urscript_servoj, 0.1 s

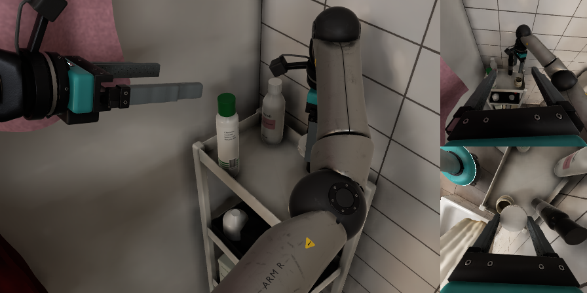R joints 95 41 -65 46 -107 113 -69, 508 -363 167, 1 1 -100, 95 -31 0, 60. L joints 152 22 -101 116 84 -39 -96, 348 -152 408, 65 -66 -38, -66 -74 15, 80. Torso joints 277. Camera -66 -278 697, 72 12 -69, 12 -99 -4
servoj([1.6605, 0.7150, -1.1333, 0.8113, -1.8644, 1.9656, -1.2008]) # right
rq_move(65) # right
servoj([2.6593, 0.3888, -1.7567, 2.0276, 1.4690, -0.6873, -1.6726]) # left
rq_move(0) # left
set_torso([0.277])

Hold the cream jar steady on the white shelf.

rq_move(97) # right
